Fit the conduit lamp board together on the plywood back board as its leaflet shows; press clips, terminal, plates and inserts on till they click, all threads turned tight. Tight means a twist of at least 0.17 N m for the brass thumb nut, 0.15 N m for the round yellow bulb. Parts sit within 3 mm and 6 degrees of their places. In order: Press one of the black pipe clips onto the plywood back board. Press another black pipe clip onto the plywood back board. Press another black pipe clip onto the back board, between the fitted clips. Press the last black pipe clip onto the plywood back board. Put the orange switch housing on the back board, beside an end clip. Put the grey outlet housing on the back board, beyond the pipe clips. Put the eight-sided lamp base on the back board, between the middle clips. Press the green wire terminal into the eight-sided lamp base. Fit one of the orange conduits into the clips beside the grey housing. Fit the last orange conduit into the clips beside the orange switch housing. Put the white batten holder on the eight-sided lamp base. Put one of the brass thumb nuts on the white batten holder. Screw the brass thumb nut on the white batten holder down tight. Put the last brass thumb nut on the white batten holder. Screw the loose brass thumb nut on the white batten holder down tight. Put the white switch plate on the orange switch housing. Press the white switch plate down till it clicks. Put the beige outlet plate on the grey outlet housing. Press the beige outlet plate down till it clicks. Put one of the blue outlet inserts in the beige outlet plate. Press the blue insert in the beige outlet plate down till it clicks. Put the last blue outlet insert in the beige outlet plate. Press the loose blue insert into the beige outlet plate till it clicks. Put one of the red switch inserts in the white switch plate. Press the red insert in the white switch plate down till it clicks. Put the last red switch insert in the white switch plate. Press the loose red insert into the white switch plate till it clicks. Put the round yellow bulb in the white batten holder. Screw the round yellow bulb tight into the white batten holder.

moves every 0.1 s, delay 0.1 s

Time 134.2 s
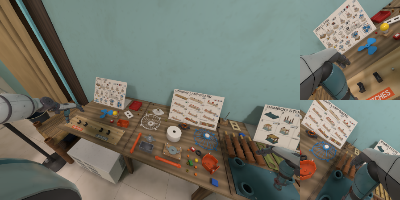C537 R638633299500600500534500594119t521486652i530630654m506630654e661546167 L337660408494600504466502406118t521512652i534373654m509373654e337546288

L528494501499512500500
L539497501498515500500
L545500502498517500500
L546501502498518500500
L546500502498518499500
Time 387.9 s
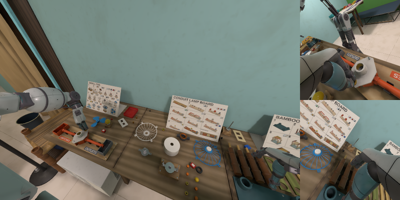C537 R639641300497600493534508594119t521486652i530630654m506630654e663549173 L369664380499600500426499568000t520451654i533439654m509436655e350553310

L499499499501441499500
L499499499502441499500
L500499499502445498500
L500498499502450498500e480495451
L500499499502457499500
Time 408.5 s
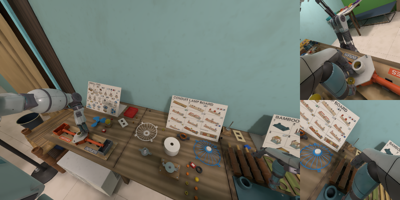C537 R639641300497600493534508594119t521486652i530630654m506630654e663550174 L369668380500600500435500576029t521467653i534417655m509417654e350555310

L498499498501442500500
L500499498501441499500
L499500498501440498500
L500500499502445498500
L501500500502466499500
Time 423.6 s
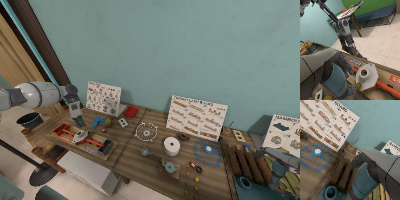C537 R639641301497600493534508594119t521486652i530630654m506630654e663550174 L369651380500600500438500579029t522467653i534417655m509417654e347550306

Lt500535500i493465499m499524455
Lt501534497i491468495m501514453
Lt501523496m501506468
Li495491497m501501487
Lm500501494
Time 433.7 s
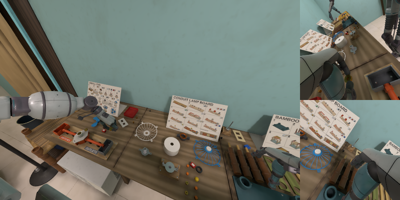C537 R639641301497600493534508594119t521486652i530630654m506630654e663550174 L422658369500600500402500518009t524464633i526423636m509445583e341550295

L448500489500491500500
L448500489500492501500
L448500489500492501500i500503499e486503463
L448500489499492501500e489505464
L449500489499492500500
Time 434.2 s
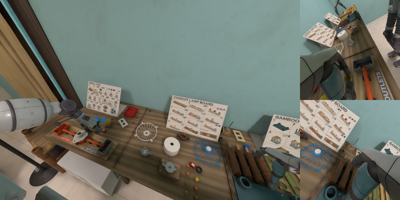C537 R639641300497600493534508594119t521486652i530630654m506630654e663549174 L394658362500600500400500502009t524464633i526423635m509445583e332551273

L449500489500491500500t501497499
L448501488500491501500
L450502489500492501500
L459512491500493501500e498504486
L471523494500493500500e499505495
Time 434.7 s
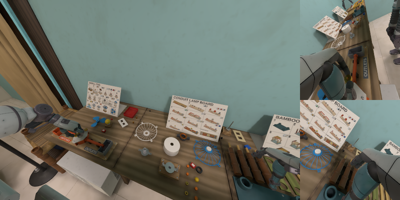C537 R639641300497600493534508594119t521486652i530630654m506630654e663549174 L368658356500600500401500488009t525464633i526423635m509445583e330551260

L485525498t500497499e501503505
L495519501500498501500e501501508
L499514498i501504498m500500499
L501500502t500496499m500500498
Lt500497499
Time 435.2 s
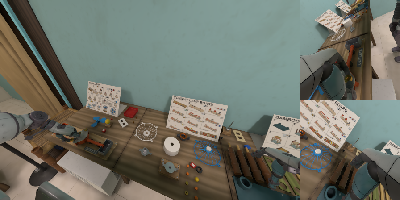C537 R639641301498600493534507594119t521486652i530630654m506630654e663551174 L361669356500600500402500481009t525464633i527424635m509445583e330554262

Li500503499
Lm500500501
hold
Lm500500502
L500502501
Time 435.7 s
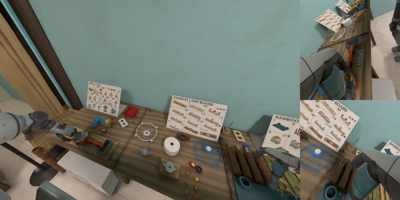C537 R639641301497600493534508594119t521486652i530630654m506630654e663550174 L360669355500600500402500481009t524464633i526423635m509445582e330554262

L500503502
L501503502
L502503502
L502504502
L502504501
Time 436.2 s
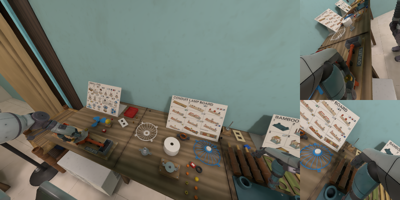C537 R639641301497600493534508594119t521486652i530630654m506630654e663550174 L361671356500600500402500481009t524464633i526423635m509445584e330554264

L501503500
L499502499
L499501500
hold
hold
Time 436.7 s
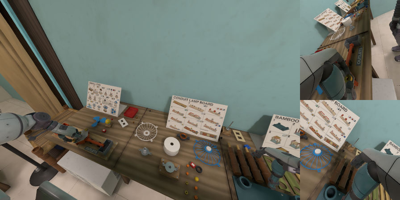C537 R639641301497600493534508594119t521486652i530630654m506630654e663550174 L361672356500600500402500481009t524464633i526423635m509445584e331554265

L500500500
L500501500
L500503500
L500504500
hold
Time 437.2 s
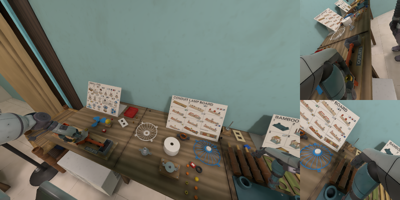C537 R639641301497600493534508594119t521486652i530630654m506630654e663550174 L361673356500600500402500481009t524464633i526423635m509445584e331554266

L500500500500508500500
L500500499500522500500
Re500499500 L501500499499532500500e509492537
L502501500499535501500i501504499m500500499
L503501500499536501500t500496499m500500498
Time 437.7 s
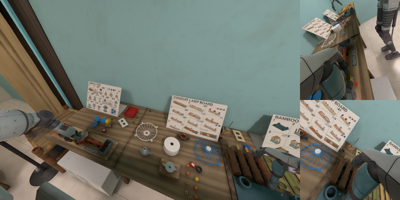C537 R639641301497600493534508594119t521486652i530630654m506630654e663550174 L361673356500600501400500509009t525464633i526424635m509445584e333552274

L501500499499536501500i501504499m500499497
L501500499499536501500t500495498m500499497
L501500499499536501500t500494498i501505498
L501501499499536501500m500500498
L501501499499535501500
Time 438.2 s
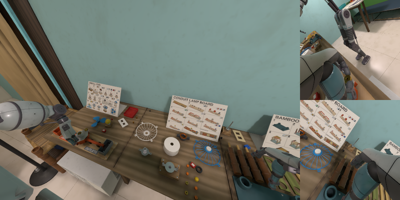C537 R639641301497600493534508594119t521486652i530630654m506630654e663550174 L361673355501600501432500574008t525464633i527425635m509444580e339552291

L501500499499527501500i500504498
L501500499499514501500
hold
hold
Lt500496499i501503499
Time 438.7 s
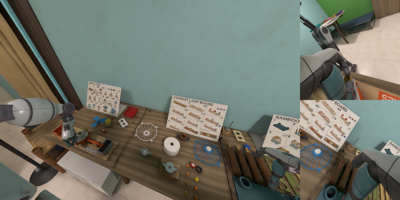C537 R639641301497600493534508594119t521486652i530630654m506630654e663550174 L361673355501600500459500591008t525464633i527425635m509445579e341552295

Lt500499500i500501500
Lt500501500i500499500
hold
Lt500501500i500499500
Lt500501500i500499500
Lt500503500i500497500
Lt500507500i499492500m500501504
Lt499509501i498491500m500501508
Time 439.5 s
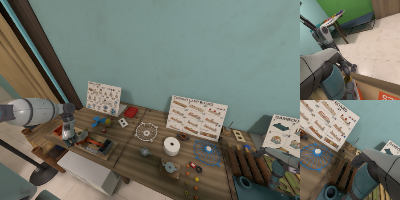C537 R639641301497600493534508594119t521486652i530630654m506630654e663550174 L361673354500600500459500591013t525467634i527422635m509445579e341552295

Lt499504500i499493500m500502509
Lt499499499m500500508
Lt500496499m500500506
L500499500m500499504
L500493500
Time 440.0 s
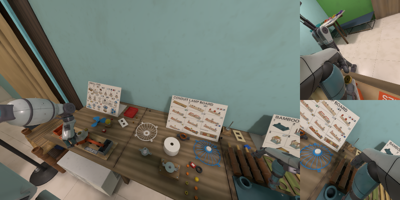C537 R639641301497600493534508594119t521486652i530630654m506630654e663550174 L361673354500600500459500591020t524471633i525414635m509446592e341552295

L499486500
L498478501
L498474501
L498474501
L498479501
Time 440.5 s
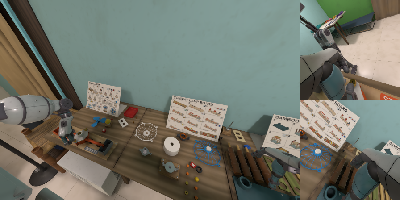C537 R639641301497600493534508594119t521486652i530630654m506630654e663550174 L360661355500600500459500591020t524470633i525414635m509446592e338550288

L499488501
hold
hold
hold
hold
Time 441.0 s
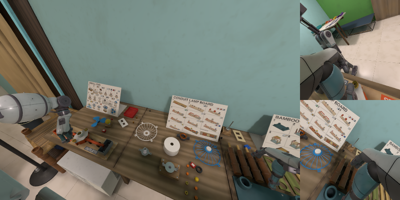C537 R639641301497600493534508594119t521486652i530630654m506630654e663550174 L360658355500600500459500591020t524470633i525414635m509446592e337550287

L500500500t500503504i499495507m500500505
Lt500514515i501482517m499498525
Lt501528519i503467518m498473550
Lt499536513i506466510m500433553
Lt499529504i506481503m502436534
Lt497516500i506494500m503453510
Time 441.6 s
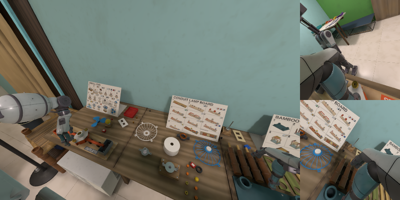C537 R639641301497600493534508594119t521486652i530630654m506630654e663550174 L360658355500600500459500591078t525498653i528379655m506419645e337550287

Li504497499m501480500
Lt498502500
hold
L500500500500499500500t499494502i500499500m500501500
L500500502500495500500t500489502i500502500m500505500
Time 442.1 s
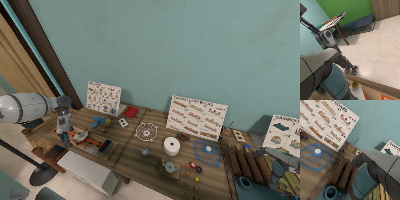C537 R639641301497600493534508594119t521486652i530630654m506630654e663550174 L360658355500600500459500591119t522514652i534374655m509370654e337550287

L500500503500490500500t500487501i500506500m500509500
L500500503500487500500t500489500i500509500m500510500
L500500501500486500500t500491499i500509499m500511500
L500500499500487500500t500491499i500509499m500511500
L499500499500487500500t500490500i500510500m500511500
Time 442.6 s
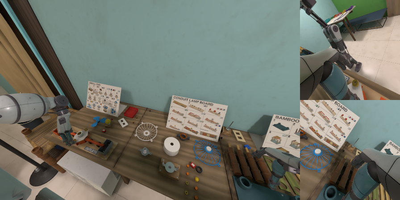C537 R639641301497600493534508594119t521486652i530630654m506630654e663550174 L360658356500600500441500581090t521496653i534386655m509384654e336550285

L500500500500486499500t500490500i500510500m500511500
L500500500500486499500t500489500i500511500m500511500
L499500499500487500500t500490500i500511500m500511500
L499500499501487500500t500491500i500511500m500511500
L500500499501487500500t500491500i500511500m500511500
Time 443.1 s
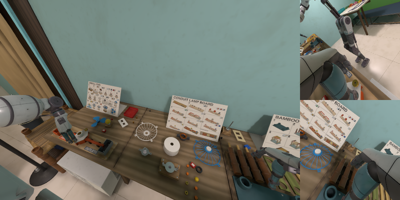C537 R639641301497600493534508594119t521486652i530630654m506630654e663550174 L360658356499600499422500563058t521480653i534402655m509402654e335550281

L500500500500486499500t500492500i500511500m500511500
L500500500500486499500t500491500i500511500m500511500
L500500500501487500500t500491500i500511500m500511500
L500500500501487500500t500491500i500505500m500506500
L500499499500487499500t500492500i500505500m500505500
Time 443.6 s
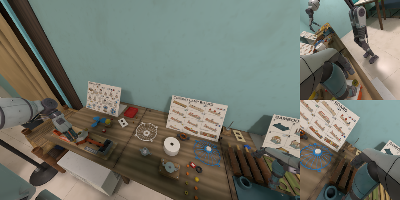C537 R639641301497600493534508594119t521486652i530630654m506630654e663550174 L360659356499600500410500543030t521468653i534418655m509417655e333550276

L500499499500487499500t500497500i500504500m500504500
L500500499501486500500i500501500m501500500
L499501499501486500500t500495499i500504499m500503499e496502484
L500500499500487499500t499500500i500501500m500501500
L500499500500487499500t500499500i500501500m500501500
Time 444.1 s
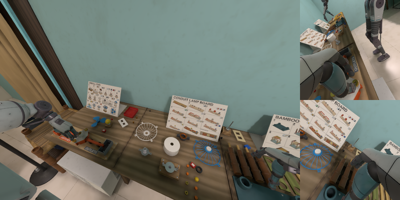C537 R639641301497600493534508594119t521486652i530630654m506630654e663550174 L360659355500600500401500516016t522460653i534424654m509423654e331550268

L500500500501487500500t501493498i499504499m500504499
L500500499501487500500t500499500i500499500m500501500
L500500499500486500500i500499500m500499500
L499500500500486500500m500498501
L499500500501487499500
